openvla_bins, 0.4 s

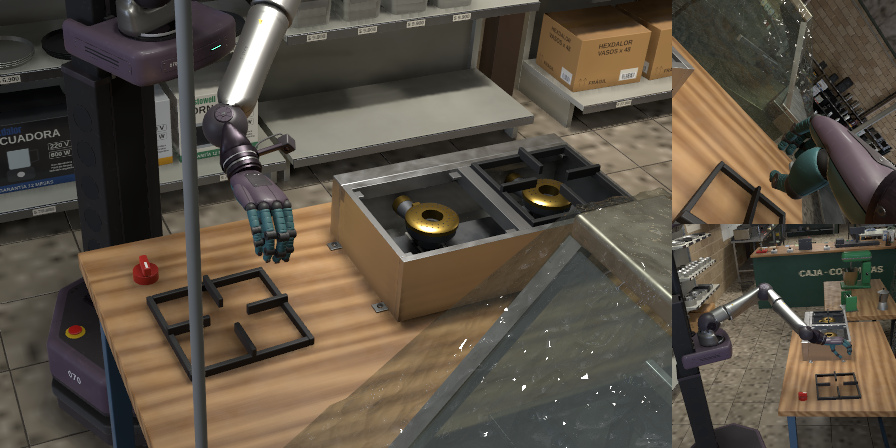R -98 46 1645, 6 99 12, 54 7 -84, 32, tips 15 23 124, 21 70 125, 4 70 125, -13 71 121, -28 73 109. Base. Camera 1126, 4 -83 -56

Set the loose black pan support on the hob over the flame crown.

100 173 124 142 138 134 85 128 128 128 128 128 128 128 128 128 128 128 128 128 128 128 128 128 128
